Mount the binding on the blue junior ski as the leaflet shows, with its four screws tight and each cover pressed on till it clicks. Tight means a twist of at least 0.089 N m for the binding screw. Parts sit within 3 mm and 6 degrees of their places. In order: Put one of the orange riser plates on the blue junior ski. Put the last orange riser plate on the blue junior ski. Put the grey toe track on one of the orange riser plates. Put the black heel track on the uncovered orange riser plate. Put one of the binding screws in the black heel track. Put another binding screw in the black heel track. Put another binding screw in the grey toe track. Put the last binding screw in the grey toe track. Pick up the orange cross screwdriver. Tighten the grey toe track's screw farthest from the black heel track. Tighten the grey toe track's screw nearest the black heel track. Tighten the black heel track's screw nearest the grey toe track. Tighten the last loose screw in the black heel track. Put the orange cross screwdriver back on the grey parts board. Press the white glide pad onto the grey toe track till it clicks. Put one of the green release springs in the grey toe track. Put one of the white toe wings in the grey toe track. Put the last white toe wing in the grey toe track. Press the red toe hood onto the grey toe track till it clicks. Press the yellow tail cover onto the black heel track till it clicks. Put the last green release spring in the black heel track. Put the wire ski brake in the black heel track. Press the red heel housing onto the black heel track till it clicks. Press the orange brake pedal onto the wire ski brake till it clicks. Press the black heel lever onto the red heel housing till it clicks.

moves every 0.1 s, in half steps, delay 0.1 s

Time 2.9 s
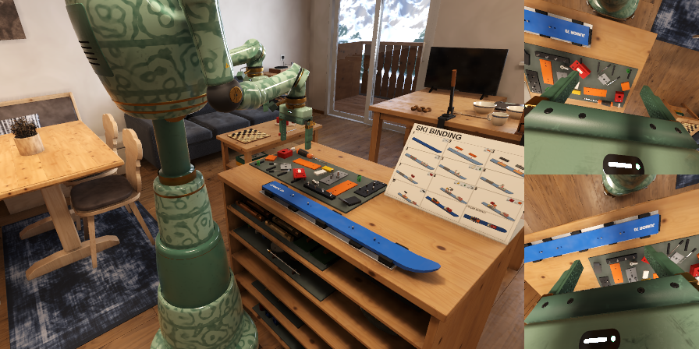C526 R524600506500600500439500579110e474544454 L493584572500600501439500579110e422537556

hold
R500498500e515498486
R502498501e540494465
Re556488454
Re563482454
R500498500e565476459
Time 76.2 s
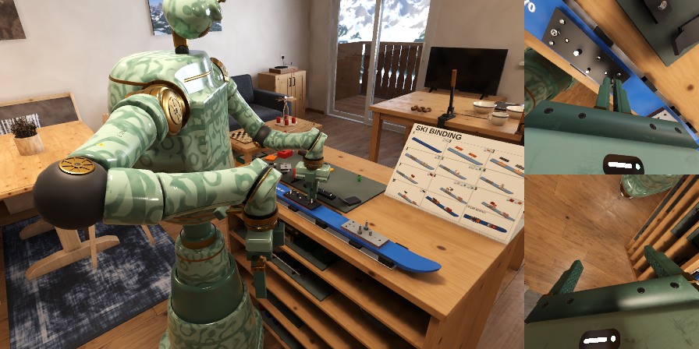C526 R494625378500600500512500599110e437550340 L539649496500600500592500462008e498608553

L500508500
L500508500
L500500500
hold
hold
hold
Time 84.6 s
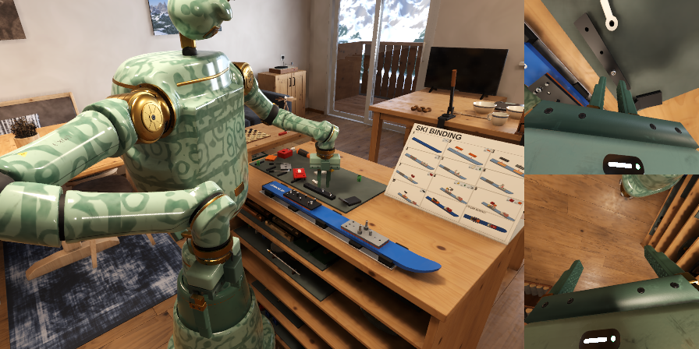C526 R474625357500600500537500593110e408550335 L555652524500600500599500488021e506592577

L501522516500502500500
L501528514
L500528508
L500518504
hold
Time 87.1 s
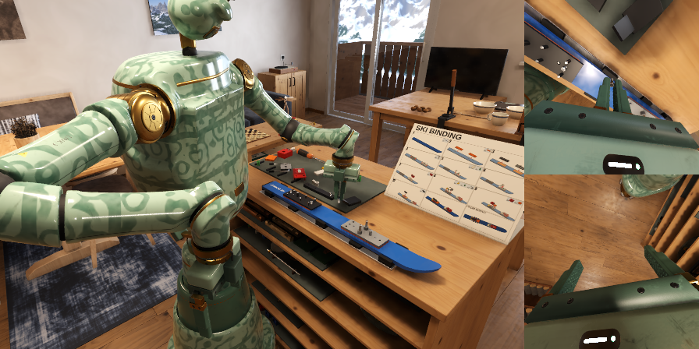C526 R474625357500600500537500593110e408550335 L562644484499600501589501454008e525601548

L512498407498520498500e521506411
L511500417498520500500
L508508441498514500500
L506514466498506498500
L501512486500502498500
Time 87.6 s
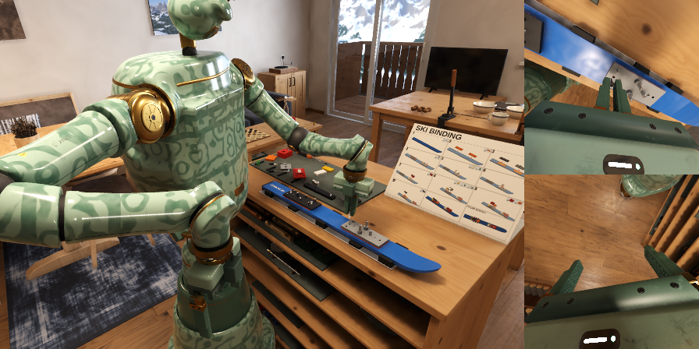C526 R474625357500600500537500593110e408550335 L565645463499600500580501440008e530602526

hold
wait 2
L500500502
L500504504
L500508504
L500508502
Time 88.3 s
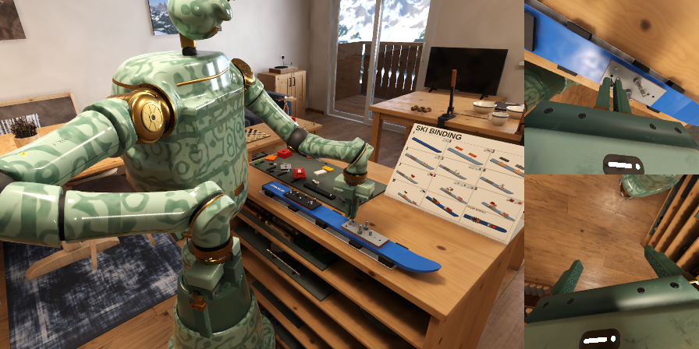C526 R474625357500600500537500593110e408550335 L565647462500600500580500440008e530603524

L500510500
L500510500
L498510500
L498510500
L500510500
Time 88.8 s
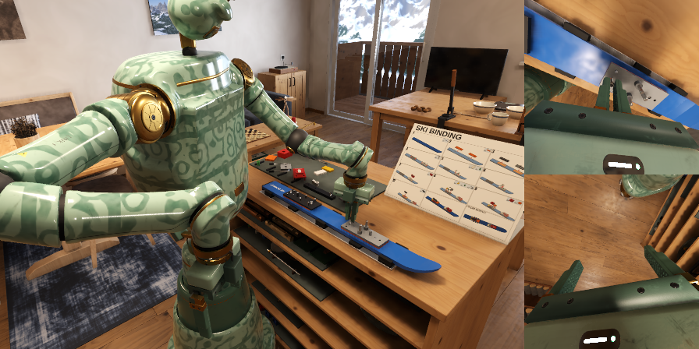C526 R474625357500600500537500593110e408550335 L565649462500600500580500440008e529604524

L500510500
L500510500
L500508500
L500508500
L500510502
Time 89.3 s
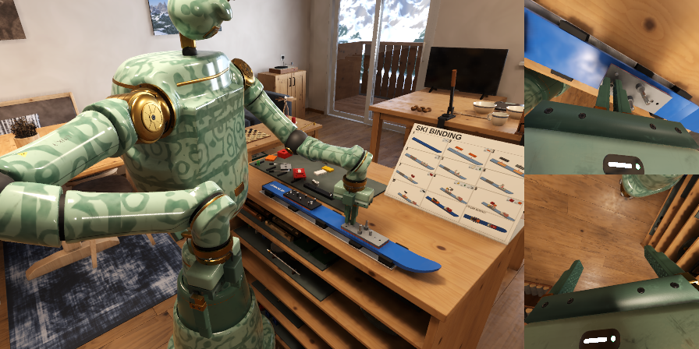C526 R474625357500600500537500593110e408550335 L565652462500600500580500440008e528604523

L500500500
hold
hold
hold
hold
hold
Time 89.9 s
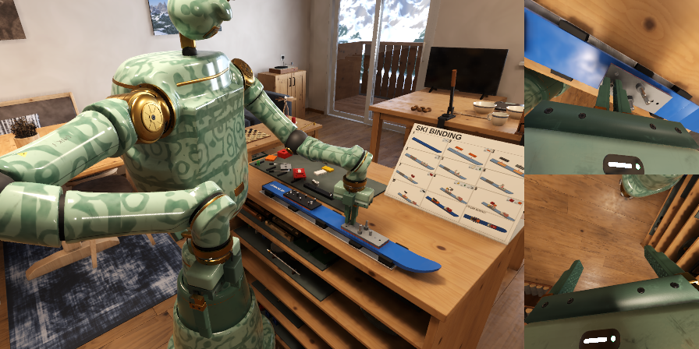C526 R474625357500600500537500593110e408550335 L565652462500600500580500440008e528604523

L500496502
L500492502
L498494500
L496498500
hold
hold
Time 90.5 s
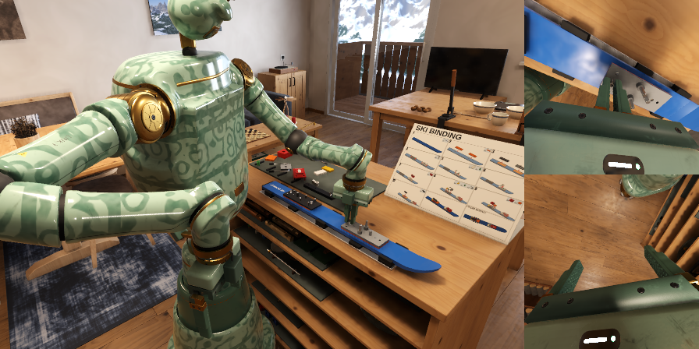C526 R474625357500600500537500593110e408550335 L565651462500600500580500440008e528604524

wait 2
L500504500
L500508500
L498508502
L498506502
L500508500
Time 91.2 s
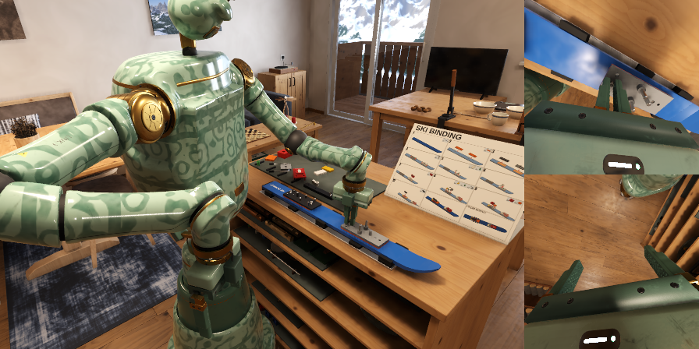C526 R474625357500600500537500593110e408550335 L565653462500600500580500440008e528605524

L500508500
L500500500
hold
hold
hold
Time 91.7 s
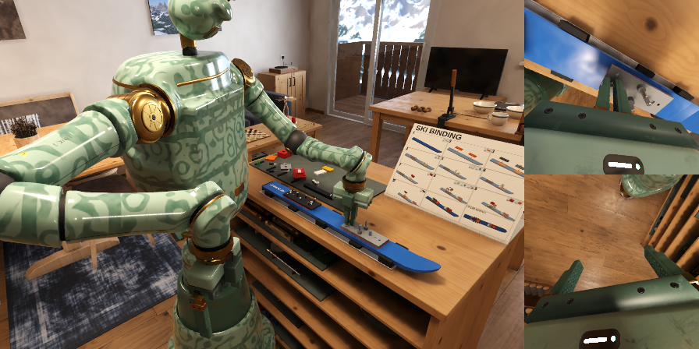C526 R474625357500600500537500593110e408550335 L565653462500600500580500440008e528605524

hold
hold
L498496500
L500492500
L500492500500502500500
L502492500
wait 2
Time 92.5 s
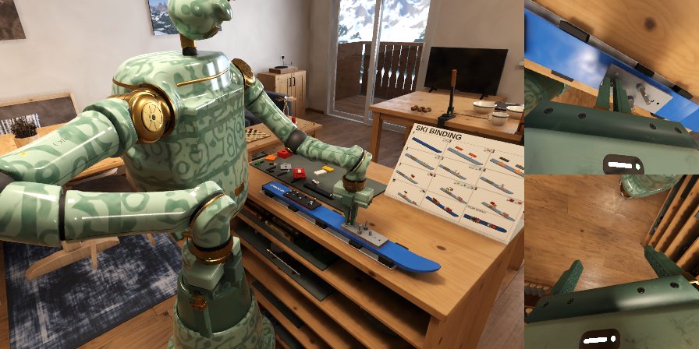C526 R474625357500600500537500593110e408550335 L565652462500600500579500439008e528604524

hold
L500502500
L498506500
L498508500
L500508502
L500500500
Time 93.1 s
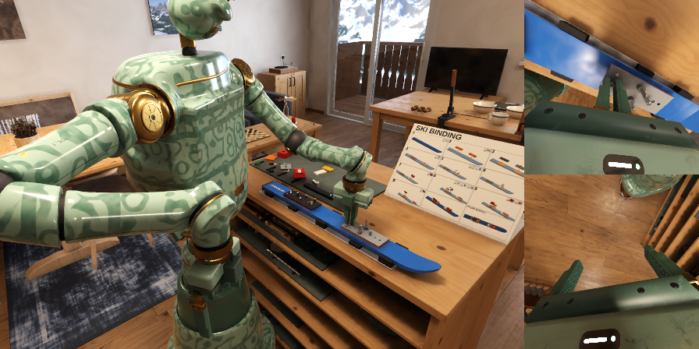C526 R474625357500600500537500593110e408550335 L565653462500600500579500439008e528604524

hold
hold
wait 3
L500496502
L500492502
L500492500
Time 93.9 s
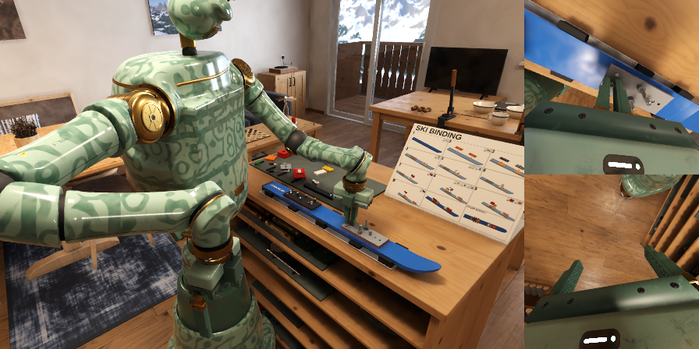C526 R474625357500600500537500593110e408550335 L565653462500600500579500439008e528604524

L498496498500498500500
L498500498
hold
hold
hold
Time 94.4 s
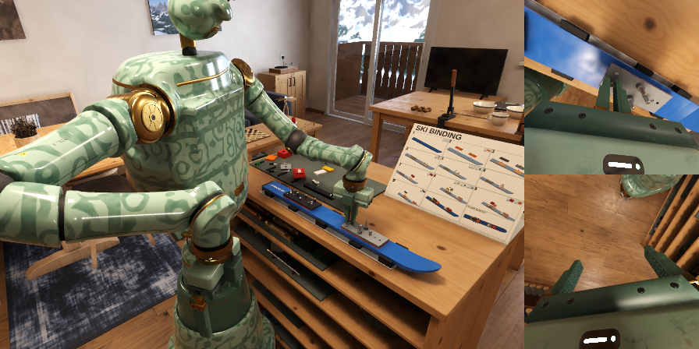C526 R474625357500600500537500593110e408550335 L565652462500600500580500440008e528604524

L500500500
L500504500
L500508500
L498510500
L498508500
L500500500
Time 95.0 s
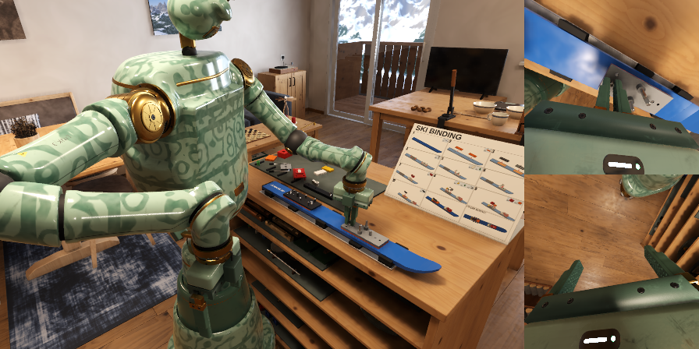C526 R474625358500600500537500593110e408550335 L565653462500600500580500440008e528604523

hold
hold
hold
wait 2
L498496502
L498492502
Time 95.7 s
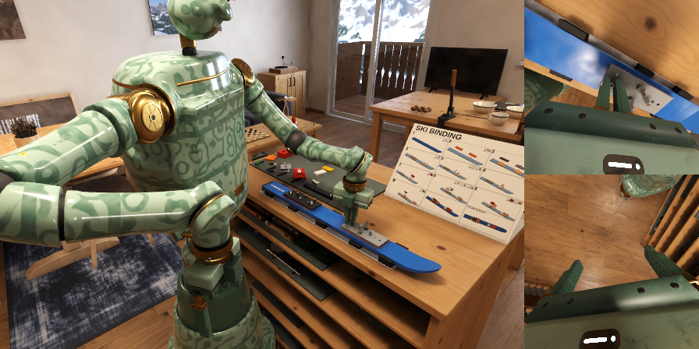C526 R474625357500600500537500593110e408550335 L565653462500600500580500440008e528604523

L500494500
hold
L500498500
hold
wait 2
L500502500
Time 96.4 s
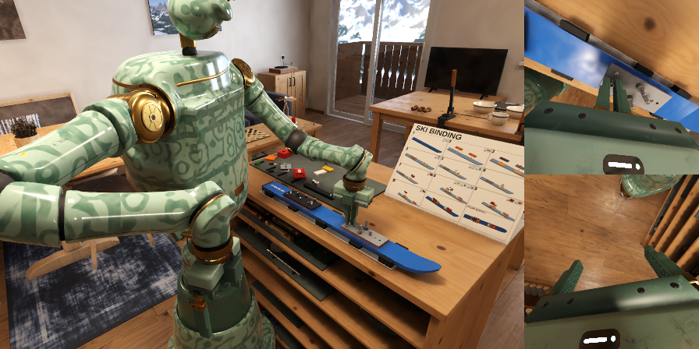C526 R474625357500600500537500593110e408550335 L565652462500600500580500440008e529604524

L500506500
L500508500
L500508502
L500508502
L500500500
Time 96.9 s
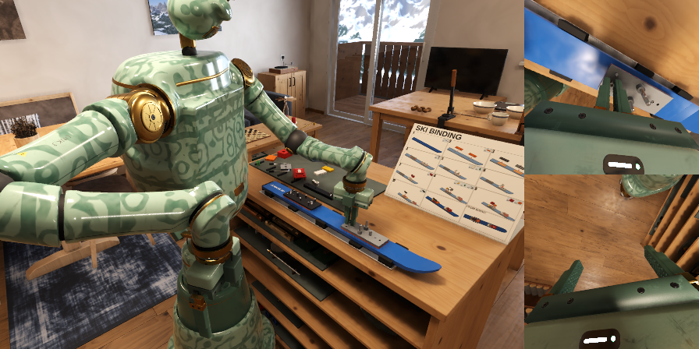C526 R474625357500600500537500593110e408550335 L565653462500600500580500440008e528604523

hold
hold
hold
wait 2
L500500502500500500510
L500500502500500498509
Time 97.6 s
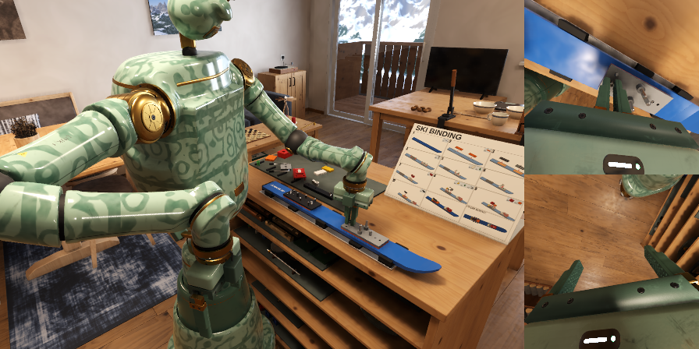C526 R474625357500600500537500593110e408550335 L565653462500600501580500440008e528604523

hold
hold
L498498500
L498492500
L500486500
L500478506
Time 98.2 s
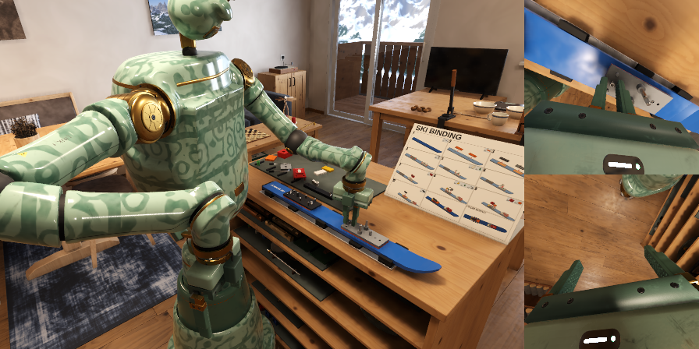C526 R474625357500600500537500593110e408550335 L565652462501600500580500440017e528604524

L499472516498498500500
L495476544498494500500
L493488575500490502500
L492496593500488502500
L490500601500488502500e475494590
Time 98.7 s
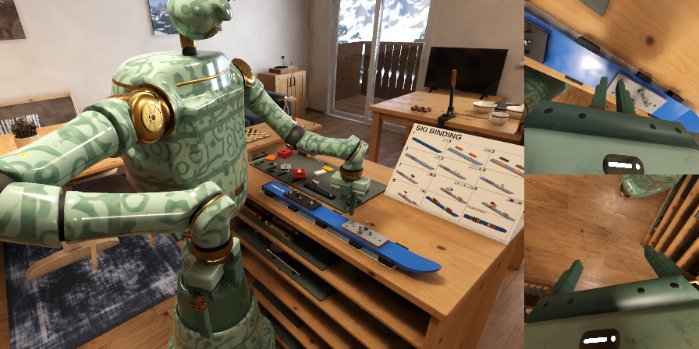C526 R474625357500600500537500593110e408550335 L565647471501600500582499443017e529603534

L490500603500486502500e469490590
L490500603500486500500e467484588
L490502603502486500500e465478586
L490502601502486502503e465472582
L492506595500488502500e464470574
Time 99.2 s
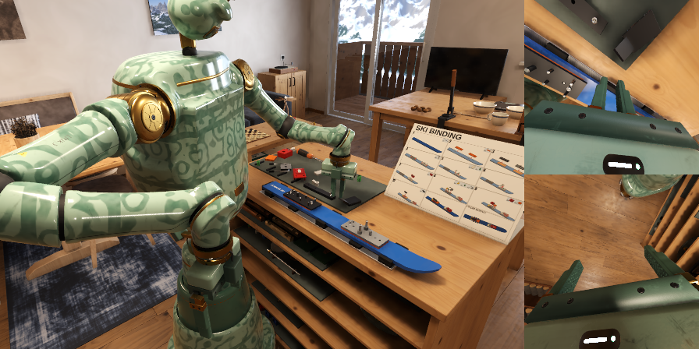C526 R474625357500600500537500593110e408550335 L562647498501600499589499454017e520599558

L493512583500490500500e464474560
L495522552502492500500
L497528524
L498518506
hold
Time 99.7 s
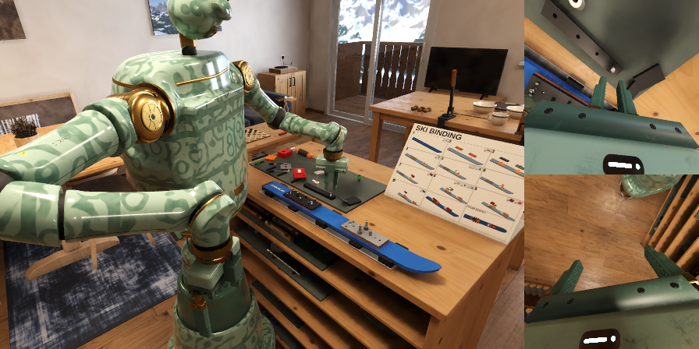C526 R474625358500600500537500593110e408550335 L561652516500600500592499462020e512595570

L500500500
hold
L500502502
L503512510
L505522518
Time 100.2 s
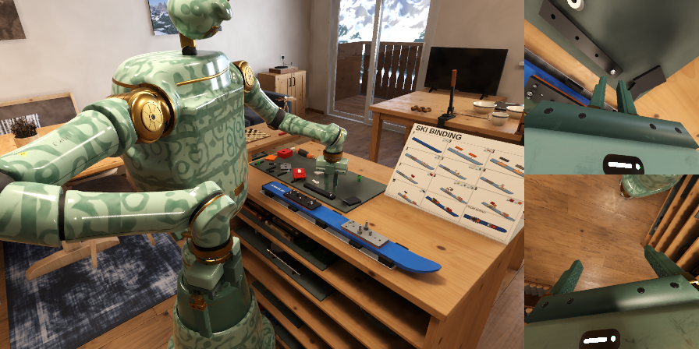C526 R474625357500600500537500593110e408550335 L561652516500600500592500462020e512595570

L505528516
L503528510
L500516504
L500504502500500500500
hold
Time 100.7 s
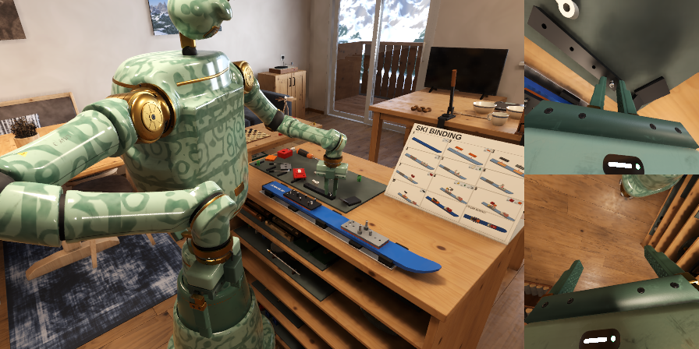C526 R474625358500600500537500593110e408550335 L562659519500600500592500462020e510597570

hold
L500500500500500500480
hold
hold
hold
L500496500
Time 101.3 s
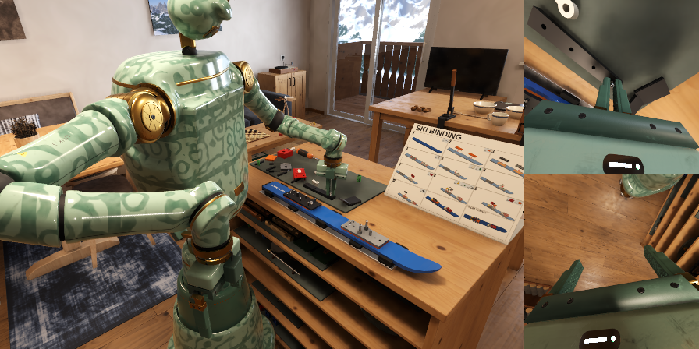C526 R474625357500600500537500593110e408550335 L562659519500600500592500462008e510597570

L500484500
L500466500
L498450500
L500438500e515474515
L500432498e519472513
